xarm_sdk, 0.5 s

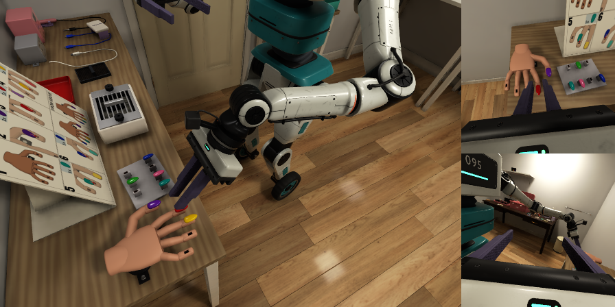R 393 -64 308, -20 97 -13, 97 21 9, 128. L 676 330 112, 61 -10 -78, -14 -99 2, 23. Base. Camera 758 604 598, -40 -49 -77, -80 60 3
right.set_servo_cartesian([393.5, -64.2, 308.1, 144.4, -81.1, 137.7])
right.set_gripper_position(850)
left.set_servo_cartesian([676.2, 330.1, 111.9, 178.8, -38.3, -7.2])
left.set_gripper_position(155)
base.move(0.0, 0.0, 0.0)

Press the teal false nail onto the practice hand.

right.set_servo_cartesian([393.6, -64.5, 308.1, 144.3, -81.1, 137.8])
left.set_servo_cartesian([669.9, 230.4, 83.2, 178.8, -36.5, -1.6])
